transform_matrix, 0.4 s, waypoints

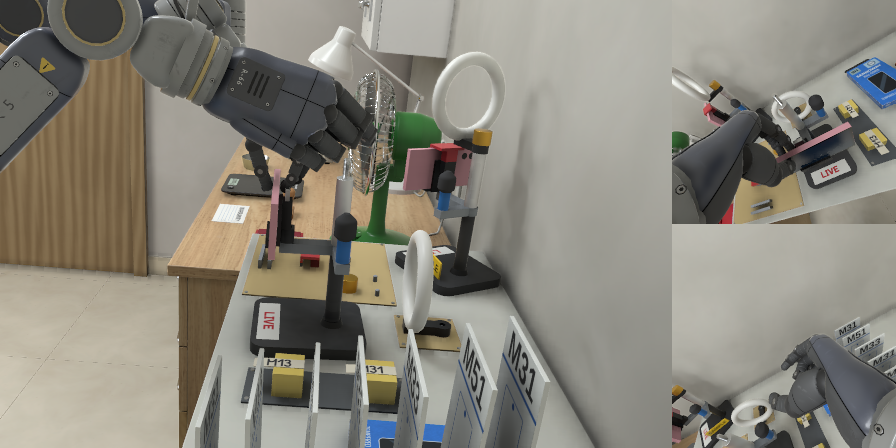R 633 -71 326, 36 78 -50, 91 -42 0, 23, tips 15 20 125, 15 73 126, 7 44 74, -10 40 66, -21 39 59. L 524 104 209, 5 -8 -100, -95 -31 -2, 9, tips 15 -33 124, 24 -56 126, 6 -57 125, -10 -43 56, -22 -41 51. Camera 734 -658 453, -15 92 -35, 98 20 9
right matrix: 0.215 0.907 0.362 0.633 0.455 -0.422 0.785 -0.071 0.864 -0.004 -0.503 0.326; gripper: 0.023; thumb: 0.015 0.020 0.125; index: 0.015 0.073 0.126; middle: 0.007 0.044 0.074; ring: -0.010 0.040 0.066; little: -0.021 0.039 0.059
left matrix: 0.307 -0.951 0.049 0.524 -0.947 -0.310 -0.084 0.104 0.095 -0.020 -0.995 0.209; gripper: 0.009; thumb: 0.015 -0.033 0.124; index: 0.024 -0.056 0.126; middle: 0.006 -0.057 0.125; ring: -0.010 -0.043 0.056; little: -0.022 -0.041 0.051

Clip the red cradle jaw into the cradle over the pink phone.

right matrix: 0.215 0.907 0.362 0.633 0.455 -0.422 0.784 -0.071 0.864 -0.004 -0.503 0.326; ring: -0.010 0.041 0.066; little: -0.021 0.039 0.060
left matrix: 0.307 -0.950 0.049 0.524 -0.947 -0.310 -0.084 0.104 0.095 -0.020 -0.995 0.209; gripper: 0.023; thumb: 0.015 -0.027 0.125; index: 0.024 -0.065 0.126; middle: 0.006 -0.065 0.125; ring: -0.010 -0.041 0.061; little: -0.022 -0.039 0.055
